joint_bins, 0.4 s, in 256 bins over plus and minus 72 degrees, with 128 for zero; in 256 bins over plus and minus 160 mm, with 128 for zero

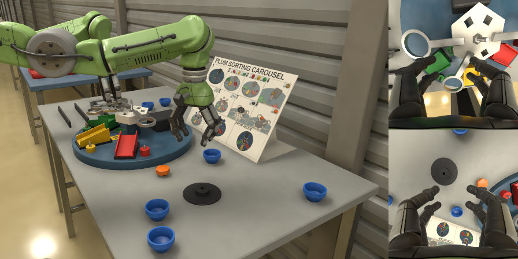R joints 21 13 50 39 135 126 -8, 560 -379 154, 0 0 -100, -53 85 0, 51, tips 19 -33 147, 18 34 147, -18 34 146, -18 -34 147. L joints -18 -19 71 54 138 125 -124, 486 60 153, 8 -6 -100, -14 -99 4, 64, tips 18 39 147, 18 -41 146, -18 -38 146, -18 37 146. Torso joints 804. Base. Camera 159 -1019 489, 49 78 -39, 85 -53 0

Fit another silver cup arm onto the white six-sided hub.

128 128 128 128 128 128 128 103 128 128 128 128 128 128 128 128 128 128 128 128 141 135 121 131 121 140 182 122 128 128 128 128 128 128 128 128 128 128 128 128 128 128 128 128
